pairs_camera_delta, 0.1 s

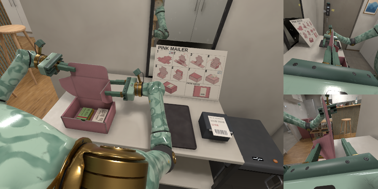R -148 -33 700, -99 -6 13, 14 -70 70, 66. L -301 -114 659, 98 20 1, -14 70 -71, 2. Base. Camera 597, 5 -78 -63

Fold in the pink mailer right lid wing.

R: position x=-10 y=-4 z=+4 rotation rx=+0.0 ry=-0.4 rz=-0.3 grip=-40 | L: position x=+1 y=+1 z=+0 rotation rx=+0.0 ry=+0.1 rz=-0.3 grip=-2 | base forward=+0 left=+0 turn_left=+0.0
